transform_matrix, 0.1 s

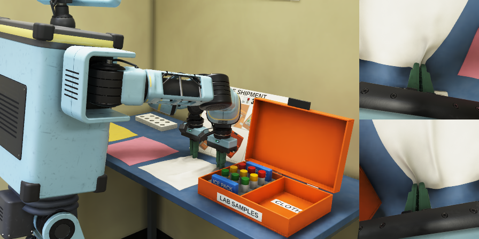R 557 -144 14, 1 0 -100, -1 100 0, 2. L 561 10 14, 0 0 -100, -1 100 0, 3. Base. Camera -541 -1171 636, 63 73 -28, 76 -65 2
right matrix: -1.000 -0.005 0.005 0.557 -0.005 1.000 0.005 -0.144 -0.005 0.005 -1.000 0.014; gripper: 0.002
left matrix: -1.000 -0.012 -0.004 0.561 -0.012 1.000 0.004 0.010 0.004 0.004 -1.000 0.014; gripper: 0.003
base: 0.000 0.000 0.000

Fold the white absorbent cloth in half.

right matrix: -1.000 -0.005 0.003 0.556 -0.005 1.000 0.008 -0.144 -0.003 0.008 -1.000 0.011
left matrix: -1.000 -0.011 -0.006 0.561 -0.011 1.000 0.003 0.009 0.006 0.003 -1.000 0.012; gripper: 0.004
